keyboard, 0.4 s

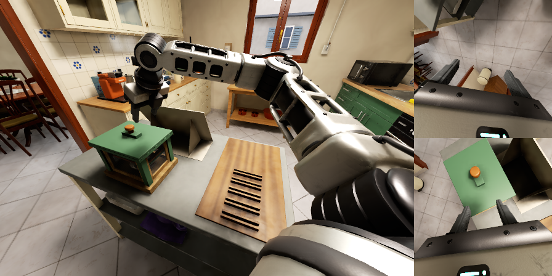R -206 192 426, -41 85 32, 60 -2 80, 58. L -488 149 -9, -31 93 21, 18 27 -95, 102. Base. Head -39 34. Camera 519, 0 56 83, 100 0 0

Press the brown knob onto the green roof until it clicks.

esc
